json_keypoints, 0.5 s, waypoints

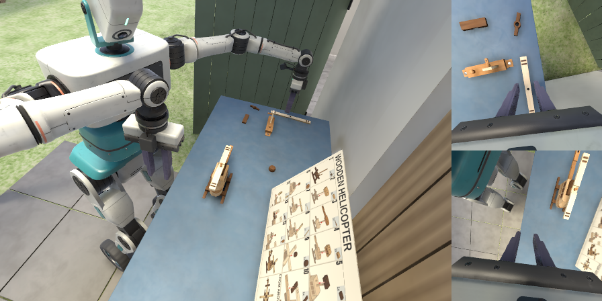R 339 -119 210, -1 1 -100, 92 38 0, 34. L 418 676 56, 0 0 -100, -27 96 0, 40. Base. Camera 691 -408 733, -35 63 -69, 82 57 11
{"right": {"points": [339.8, -120.3, 329.6, 313.8, -129.6, 209.7, 364.1, -108.9, 209.5]}, "left": {"points": [418.0, 675.8, 176.3, 409.3, 704.6, 56.3, 425.8, 646.5, 56.4]}, "base": [0.0, 0.0, 0.000]}

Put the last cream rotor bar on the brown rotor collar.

{"right": {"points": [339.8, -120.4, 329.5, 313.4, -129.9, 209.7, 364.4, -108.8, 209.4]}, "left": {"points": [417.4, 676.7, 132.8, 408.8, 705.9, 12.8, 425.4, 647.8, 12.7]}}
